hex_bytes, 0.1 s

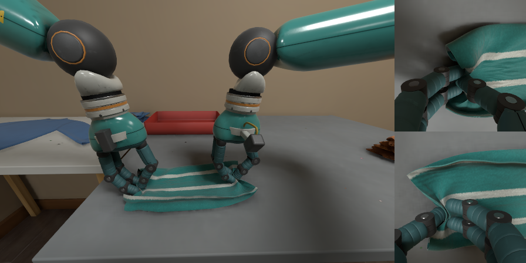R 66 200 238, -9 100 0, -99 -9 -11, 0, tips 0 -25 143, 12 -8 142, -12 -9 142. L -120 200 211, 14 99 1, 99 -14 7, 0, tips 0 5 145, 12 -3 147, -12 -4 147. Base. Head 0 22. Camera 1018, 0 37 93, 100 0 0

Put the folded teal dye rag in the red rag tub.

8017FF7EA800800800FFF8008008008008008008008008007FF8047EC80A7F5800FFF800800800800800800800800800800800800800800
